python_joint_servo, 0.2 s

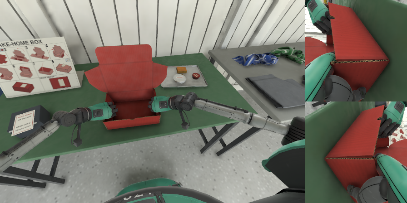R joints 37 54 -61 106 58 -28 -56, 491 -125 32, 61 -2 -80, 4 100 1, 4, tips 20 40 123, 20 58 124, 4 59 122, -12 59 121, -27 61 110. L joints 27 50 -48 102 71 -31 -79, 505 131 32, 64 -4 -76, 4 100 -3, 16, tips 19 -32 123, 21 -64 124, 5 -63 124, -13 -63 122, -27 -64 109. Torso joints 289. Base. Head -11 46. Camera 111 -17 559, 62 -14 -77, -20 -98 1
right.servo_j([0.639, 0.944, -1.062, 1.853, 1.010, -0.495, -0.976])
right.gripper.move(0.004)
right.move_thumb(0.020, 0.040, 0.123)
right.move_index(0.020, 0.058, 0.124)
right.move_middle(0.004, 0.059, 0.122)
right.move_ring(-0.012, 0.059, 0.121)
right.move_little(-0.027, 0.061, 0.110)
left.servo_j([0.477, 0.869, -0.830, 1.778, 1.240, -0.547, -1.383])
left.gripper.move(0.016)
left.move_thumb(0.019, -0.032, 0.123)
left.move_index(0.021, -0.064, 0.124)
left.move_middle(0.005, -0.063, 0.124)
left.move_ring(-0.013, -0.063, 0.122)
left.move_little(-0.027, -0.064, 0.109)
torso.move(0.289)
base.move(0.000, 0.000, 0.000)
head.move(-0.199, 0.800)

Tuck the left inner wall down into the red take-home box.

right.servo_j([0.642, 0.936, -1.067, 1.843, 1.019, -0.499, -0.980])
right.gripper.move(0.000)
right.move_thumb(0.026, 0.064, 0.111)
right.move_index(0.020, 0.045, 0.118)
right.move_middle(0.004, 0.056, 0.121)
right.move_ring(-0.013, 0.056, 0.120)
left.servo_j([0.435, 0.873, -0.832, 1.772, 1.232, -0.452, -1.450])
left.gripper.move(0.000)
left.move_thumb(0.016, -0.049, 0.117)
left.move_index(0.021, -0.055, 0.121)
left.move_middle(0.005, -0.062, 0.123)
left.move_ring(-0.013, -0.062, 0.122)
